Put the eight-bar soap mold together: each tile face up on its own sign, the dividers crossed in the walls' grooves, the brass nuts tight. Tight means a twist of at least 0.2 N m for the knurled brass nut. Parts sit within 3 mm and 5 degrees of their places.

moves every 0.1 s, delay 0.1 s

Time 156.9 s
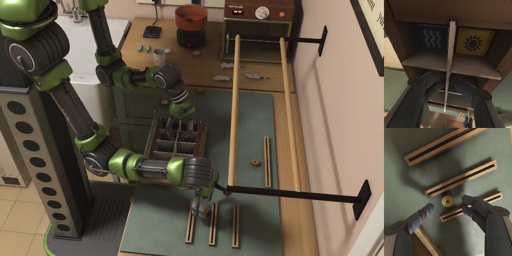C544 R513758435498600496458496409052t500465645i512534646m488534647e433728460 L490754504483593468598513485000t500508645i512494647m488493646e423734577

R500493501
R500495501
R499497501
R499498501
hold
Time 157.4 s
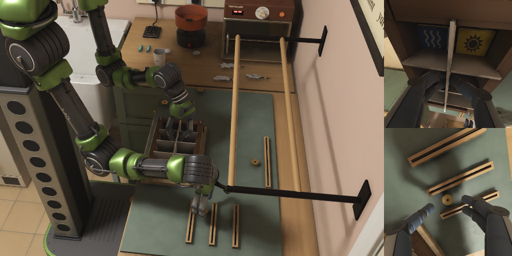C544 R513756435498600496458496409052t500465645i512534646m488534647e434727459 L490754504483593468598513485000t500508645i512494647m488493646e423734577

hold
R499500501t500505500i500495500m500495500
R499501501
R499505501t500505500i500495500m500495500
R499510501t500505500i500495500m500495500
R499514501t500505500i500495500m500495500
R499516500t500505500i500495500m500495500
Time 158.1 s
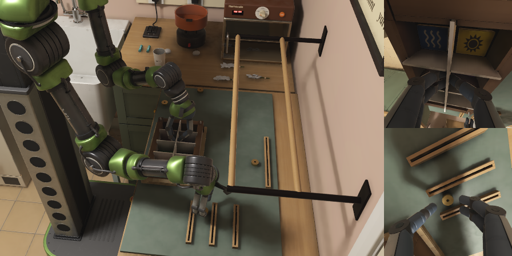C544 R513759435498600496458496409039t500472645i512527646m488527647e433728460 L490754504483593468598513485000t500508645i512494647m488493646e423734577

R499515500t500505500i500495500m500495500
R498514500t500505500i500495500m500495500
R499510501t500505500i500495500m500495500
R499507501t500505500i500495500m500495500
Rt500502500i500495500m500495500
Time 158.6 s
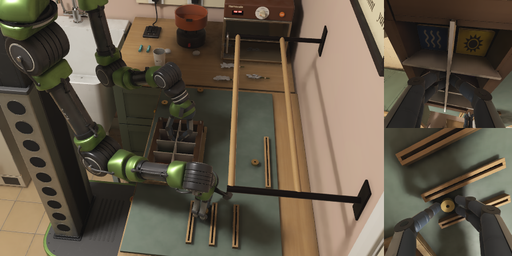C544 R513764435498600496458496409024t500479645i512520646m488520647e432728460 L490754504483593468598513485000t500508645i512494647m488493646e423734577

Rt500499500i500495500m500495500
Ri500495500m500495500
Rt500501500i500499500m500499500
Rt500507498i500497498m500497498
Rt500513496i500493497m500493497
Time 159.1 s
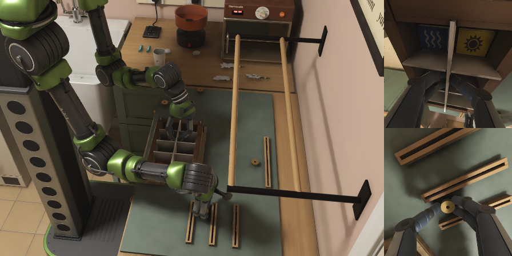C544 R513765435499600496458496409019t500480645i512516647m488516647e432728460 L490754504483593468598513485000t500508645i512494647m488493646e423734577

R498499501t500516494i500490496m500490496 Lt500488495i500512495m500512494
R496493501 L499499500500500499500t500501500i500501500m500501500
R491485505500501500500m500490496 L499498500t500501500i500499500m500499500
R485476512500502499500t500513495 L499497500500500500500t500502500i500498500m500498500
R475472522499504498500 L499493501t500503499i500497499m500497499
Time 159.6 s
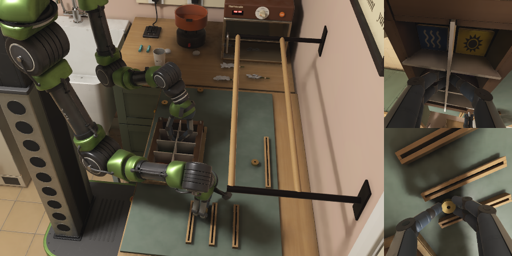C544 R511762436498600496458496409016t500482644i512515646m488515646e430729461 L490754504483593468598512485002t500510646i512492647m488491647e423734577

R465471530499506498500 L499487501t500508499i500491499m500492499
R457473536499508498500 L499480504t500516500i500483499m500484500
R452475540500508498500 L500474507501499500500t500521501i500478500m500478501
R449477541500508498500 L503473515502498500500
R448479541501508499500 L506477525503496500500t500509500
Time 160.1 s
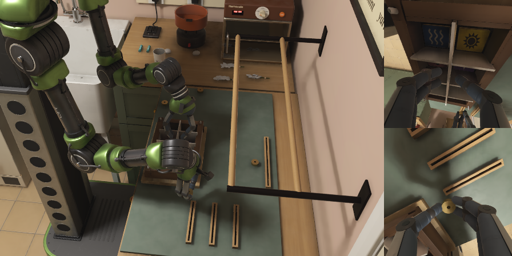C544 R497751449501600495450496414016t500482644i512515646m488515646e415734470 L490747505483593469598513486039t500529646i512473647m488473647e425733575

R447480540501507500500 L509484539505493500500i500496500
R447482540501506501500 L513491552507490501500
R450485537501505502500 L515497562508489501500
R455490533501504503500 L517502567509488500500
R463496526501503504500 L517505569509488500500
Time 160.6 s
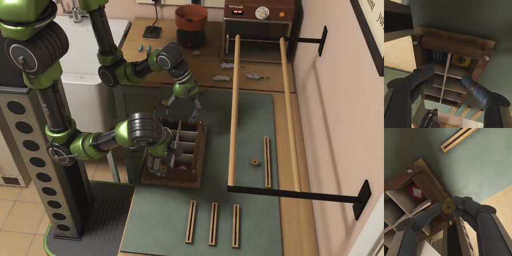C544 R475744465501600496442497419016t500482644i512515646m488515646e395735478 L495742524486596474599514498050t500535646i512467647m488467647e425734579

R472503518 L517507568510487500500
R482507511 L517508569510487499500
R491509505 L517508568509487499500
R496507502500500501500 L517509568509487498500
L517510568509487498500
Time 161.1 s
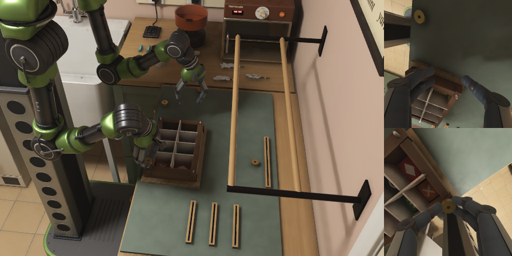C544 R466746471498600496440496420016t500482644i512515646m488515646e386733481 L502745552490598484597513518050t500535646i512467647m488467647e422734583

L516512568509487498500
L517513568509487498500
L515516563508488498500
L514520556507490498500
L510522544506492498500
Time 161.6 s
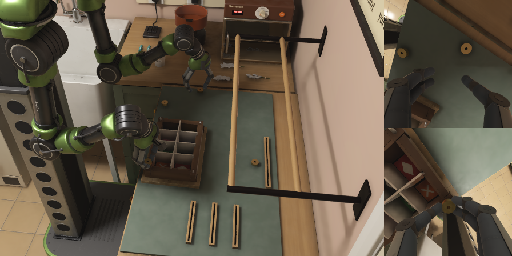C544 R466746471497600496440495420016t500482644i512515646m488515646e386733481 L509751580494600493593508537050t500535646i512467647m488467647e421734585

L507521530505494498500
L503517517
L501513508
L500509503
hold
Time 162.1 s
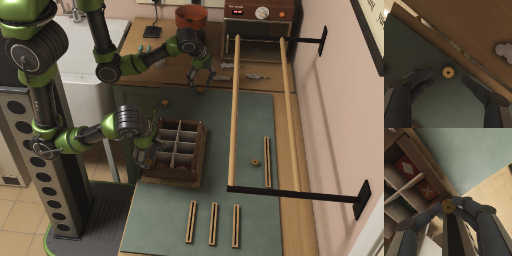C544 R466746471497600496440495420016t500482644i512515646m488515646e386733481 L512758590496600498590504543050t500535646i512467647m488467647e418735586

hold
L499500500
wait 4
L499500499
hold
hold
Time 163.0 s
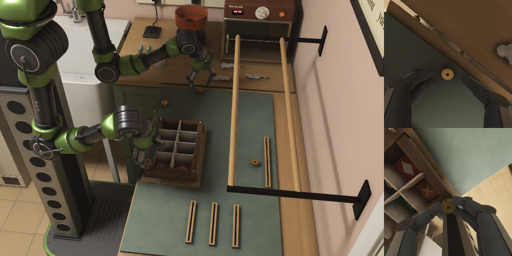C544 R466746471497600496440495420016t500482644i512515646m488515646e386733481 L512759590496600498590504543050t500535646i512467647m488467647e418735586

hold
R499504500 L499503499t500496500i500504500m500504500
R499507500 L499507499t500495500i500505500m500505500
R499509500 L499510499t500495500i500505500m500505500
R499508500 L499511499t500495500i500505500m500505500
R499506500 L499510499t500495500i500505500m500505500
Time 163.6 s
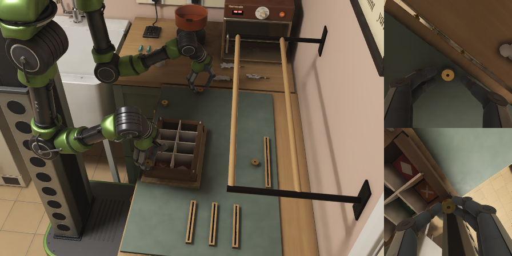C544 R466749471497600496440495420016t500482644i512515646m488515646e385733481 L512762589496600498590504543041t500530646i512472647m488472647e417735586

L499509499t500495500i500505500m500505500
L499507500t500495500i500505500m500505500
Rt500512496i500489496m500489496 L499505500t500495500i500505500m500505500
Lt500495500i500505500m500505500
Lt500495500i500505500m500505500
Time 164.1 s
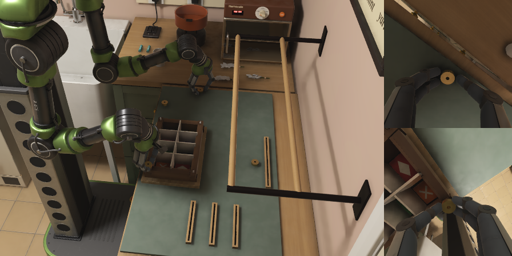C544 R466750471497600496440495420016t500482644i512515646m488515646e385733481 L512764589497600498590503543027t500523646i512479647m488479647e416735586

Lt500495500i500505500m500505500
Lt500494500i500505500m500505500
Lt500494500i500505500m500505500
Lt500493499i500505500m500505500
L497504499499500502500t500497499i500501500m500501500
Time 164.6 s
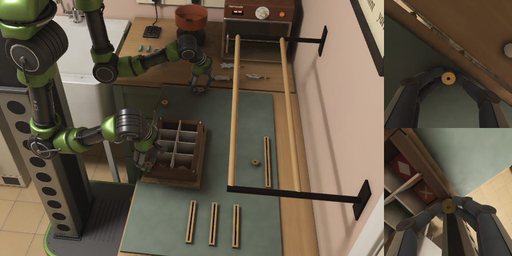C544 R466750471497600496440495420016t500482644i512515646m488515646e385733481 L513764589498600499590503543020t500522647i512485647m488485647e416735586

Lt500491497i500504498m500504498
Lt500485494i500509496m500508496
R499500500501500499500t500506498i500494498m500494498 L496500499t500481492i500512495m500511495
Rt500499500i500499500m500499500 L495494498t500482493m500510496
R499499500t500498500i500501500m500501500 L492485492500501501500t500484494
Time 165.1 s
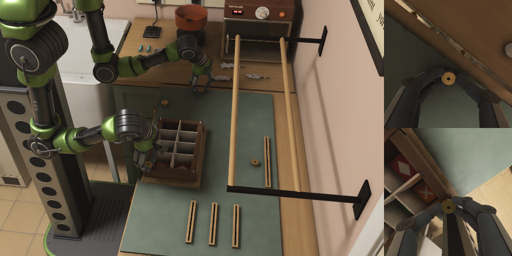C544 R466750471497600497440496420017t500482644i512516646m488516646e384733482 L512764589496600498590504543016t500519645i512486646m488487646e416735586

R499497500500500500500t500498500i500503500m500503500 L489476484500502500500t500485495
R500493501t500497500i500504500m500504500 L482471473500504500500
R501488501t500492500i500510500m500510500 L475470462500506500500
R506484502t500486501i500515500m500515500 L469471453500507500500
R514482503500501500500t500489501 L465474448500508500500
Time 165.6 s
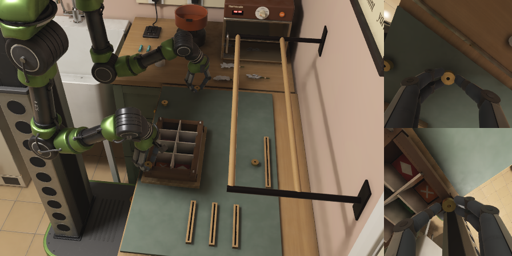C544 R467747471498600497440496420031t500475645i512523646m488523647e387734481 L506755580496600499592504539016t500519645i512486647m488487646e414735586

R527483505500502499500 L463477446499508500500
R541488508501503499500 L463480445499508501500
R553494511501503499500t500499500 L463481444499508501500
R562500513501503498500 L462483444499508501500
R566504514502504498500 L462484444499508501500
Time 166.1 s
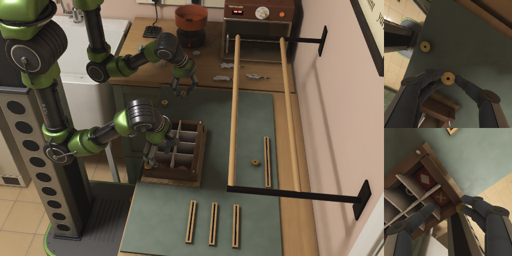C544 R481743474498600497438497422050t500466646i512533646m488533646e404735476 L491746557496600499596504528015t500519645i512486647m488487646e412735587

R567508514502504498500 L462486444499508501500
R567510514502504498500 L464491447500508500500
R567513513501504498500 L468497452500507500500
R567515512501504497500 L474504462499506501500
R566517511501504497500 L481508473499504501500i500513495
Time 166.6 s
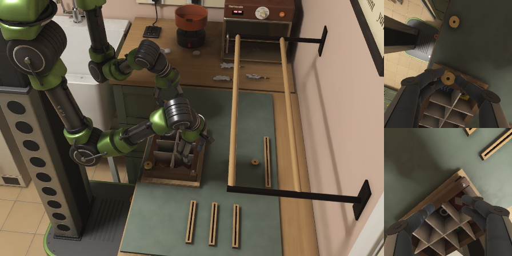C544 R509746479499600500434499425051t500466646i512534646m488533646e425732474 L477742536496600500598504517015t500519645i512486647m488487646e414735585

R566519511501505498500 L488510484
R566520511501505498500 L494510492
R566518511501505499500 L497508497
R567514510500505499500
R564509510499505501500
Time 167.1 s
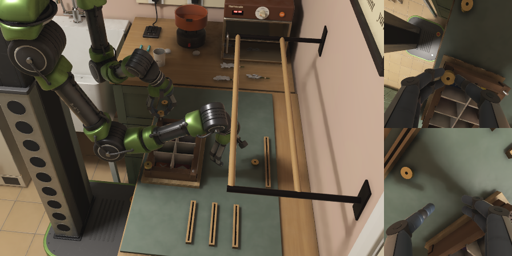C544 R537754484500600501429501430051t500466646i512534646m488534646e445724474 L474746530496600499599504515015t500519645i512486647m488487646e414735585

R558505509498504502500
R546503508497503502500
R533505506497502502500
R520507503
R509508501499501500500
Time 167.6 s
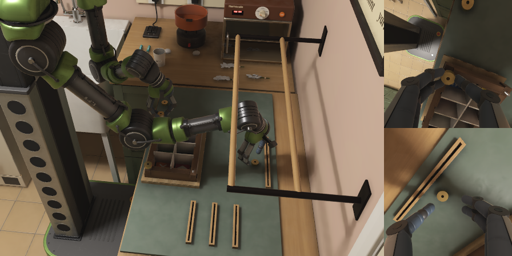C544 R558757487497600498426496433051t500466646i512534646m488534646e462713476 L474746530495600499599505515015t500519645i512486647m488487646e413735586

R503507500
hold
hold
hold
hold
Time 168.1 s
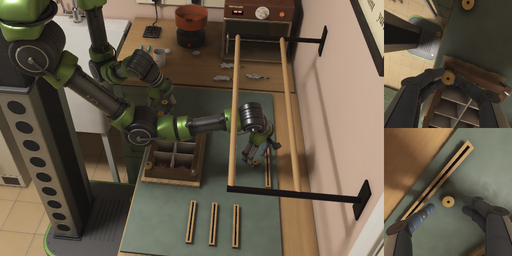C544 R560759487497600497425496434051t500466646i512534646m488534646e462712476 L474746530495600499599505515015t500519645i512486647m488487646e413735586

R499503500t500504500i500496500m500496500 L498501501
R498507500500499500500t500505500i500495500m500495500 L498502501
R498510500500498500500t500505500m500495500 L497505501
R498511500499498500500t500505500i500495500m500495500 L498507500
R498510500t500505500i500495500m500495500 L499508500t500486496i500514494m500511496
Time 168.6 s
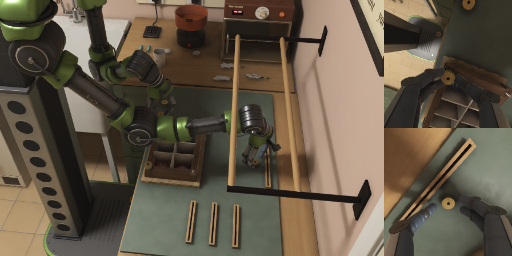C544 R560762487497600497426496433040t500471646i512529646m488528647e462713476 L473748530495600499599505515015t500519645i512486647m488487646e413735587

R498509500t500505500i500495500m500495500 L499506500
R499506500t500505500i500495500m500495500 L499504500
R499504500t500505500i500495500m500495500
R499503500t500505500i500495500m500495500
Rt500505500i500495500m500495500
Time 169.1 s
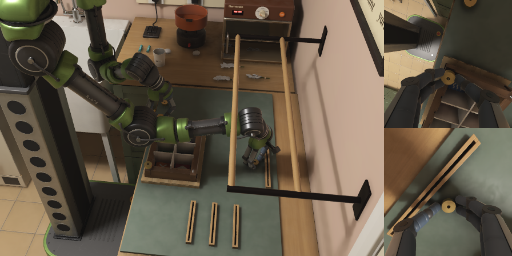C544 R560764487497600497427496432027t500477646i512521646m488521647e462713476 L473749530496600499599505515016t500519646i512486646m488487646e412735587

Rt500506500i500495500m500495500
Rt500506500i500495500m500495500
Rt500506499i500495500m500495500 L499499501501500500500
Rt500507499i500495500m500495500
Rt500505498i500499499m500498499
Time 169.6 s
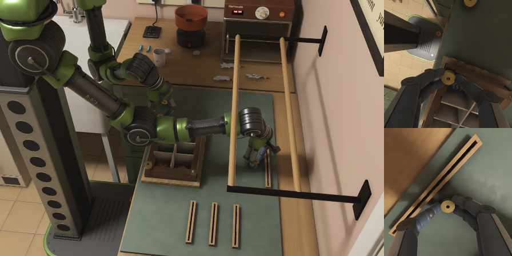C544 R560764487498600497427496432019t500479646i512515647m488515647e462713476 L473749530496600500599504515016t500519646i512486646m488487646e412735587

Rt500511496i500495498m500495498
R496500498t500516493i500491496m500491496 Lt500493498i500507498m500505498
R494494497t500517493i500489496m500489496 L499499501500500499500t500501500i500501500m500501500
R488487496500499500500 Lt500502500i500499500m500499500
R479481494501498498500t500515495 L499497501t500503500i500498500m500498500
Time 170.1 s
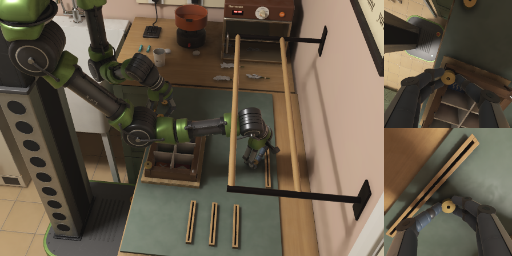C544 R558763486497600497427496432016t500482645i512515646m488515647e461714476 L473749530496600500599504515019t500521646i512484647m488486647e412735587

R467479490501497497500m500488495 L499493501t500503500i500497500m500496500
R454480485501497496500t500514495 L499489502t500507500i500491500m500489500
R444480481501496497500 L499486505500499501500t500513499i500483499m500480499
R439480480501495498500 L500485511500498501500t500510500i500486500m500484500
R438478478500494499500 L500487521500495500500t500506500m500491500
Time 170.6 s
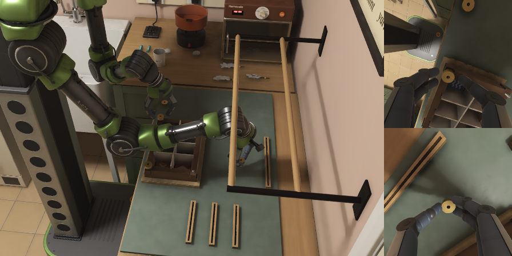C544 R541755480502600499430500429016t500482645i512515646m488515646e444724474 L473745531496600500599504516046t500533646i512470647m488469646e413735586

R439476478499494501500 L501492533500492500500m500498500
R439474478499494502500 L501500544500489500500
R440474478499494503500 L501508553500487500500
R444478479499494504500 L502515558500486500500
R450484481498495504500 L502520560500486500500
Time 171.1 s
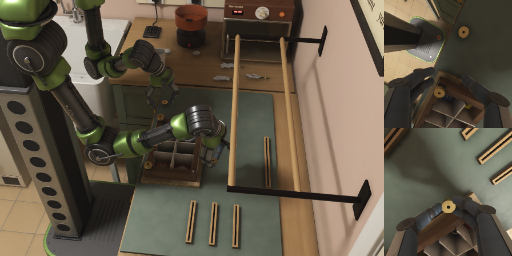C544 R516745471501600498436499423016t500482645i512515646m488515646e429730471 L474746549495600498595505530051t500535646i512467647m488467647e405734593

R459493484499496504500 L501523555500487499500
R470500488499496503500 L501526547500489499500
R481505492 L500525535501492499500
R490508496t500514495i500488495 L500521524501494500500
R496507498 L499516514
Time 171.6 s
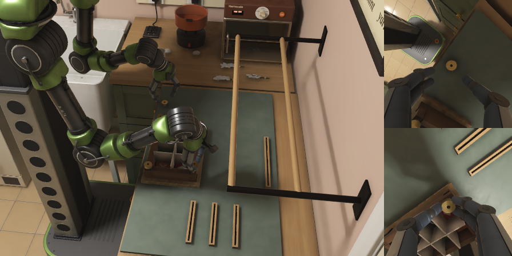C544 R504745466498600496440496420016t500482645i512515646m488515646e423732471 L475756567496600498590505544051t500535646i512467647m488467647e391731598

R498504500 L499513507
L499509502
hold
hold
hold
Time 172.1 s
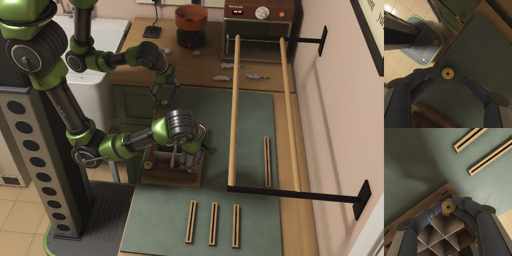C544 R504746466498600496440496420016t500482645i512515646m488515646e422732471 L475759568496600498589505545051t500535646i512467647m488467647e389731598

hold
R499503500 L499504500t500495500i500505500m500505500
R499507499 L498507500
R499509499500500501500 L498511500t500495500i500506500m500505500
R499508500 L498511500t500494500i500506500m500505500
R500505500 L499511500500501499500t500494500i500506500m500505500
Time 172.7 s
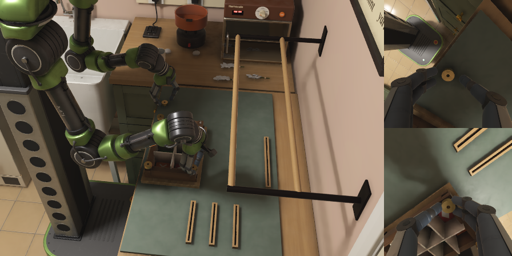C544 R504749466497600496440495420016t500482645i512515646m488515646e421733471 L475762568496600498589505545039t500529646i512473647m488472647e388730599

L499509500t500494500i500506500m500505500
L499507500t500494500i500506500m500505500
R499500500 L499504500t500494500i500506500m500505500
Lt500494500i500506500m500505500
L498504500t500494500i500506500m500505500
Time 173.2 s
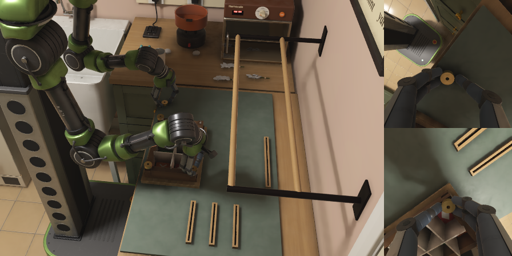C544 R504750466497600496440495420016t500482645i512515646m488515646e421733471 L475764568497600498589503545024t500522646i512482647m488480647e387730600

Lt500493499i500506499m500505500
Lt500493499i500506499m500505500
Lt500497499i500500499m500505500
L497504499499500502500m500505500
Lt500494498i500504499m500502499
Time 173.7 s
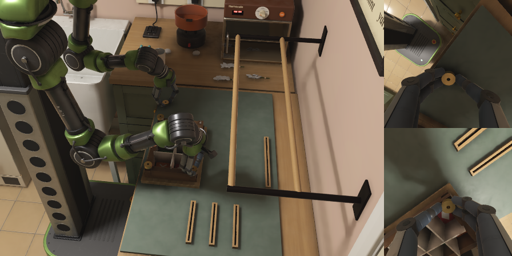C544 R504750466497600496440495420016t500482645i512515646m488515646e421733471 L475764568498600499589503545019t500522646i512485646m488485647e387730600

Lt500488496i500508498m500505497
Lt500482494i500512496m500509496
R499498500 Lt500482493m500510496
R499494500
R499491500 Lt500483494
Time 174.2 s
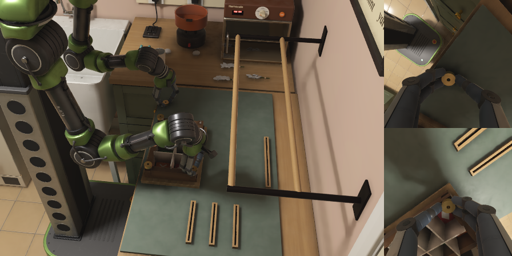C544 R504749466497600496440495420016t500482645i512515646m488515646e421733471 L475765568497600498589503545016t500520645i512487646m488486646e387730600

R499488500 Li500511496
R499488500
R499490500
hold
hold
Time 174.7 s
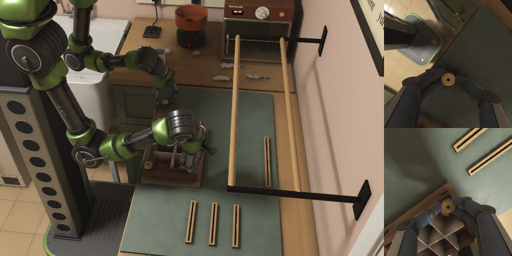C544 R504746466497600496440495420016t500482645i512515646m488514646e422732471 L475765568497600498589504545016t500520645i512487646m488486646e387730600

hold
R500502501497500497500
R500504500495500495500
R499507500496500495500
R499508500
R499506500t500514496m500488495
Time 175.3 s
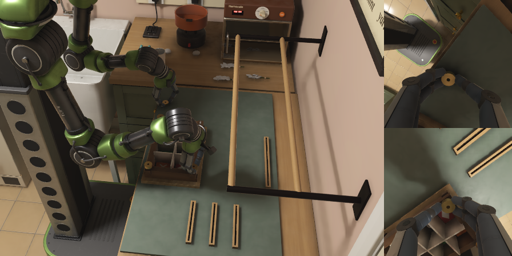C544 R504748466501600492440495420016t500482645i512515646m488514646e419733472 L475765568497600498589504545016t500520645i512487646m488486646e387730600

R499504500
hold
hold
hold
hold
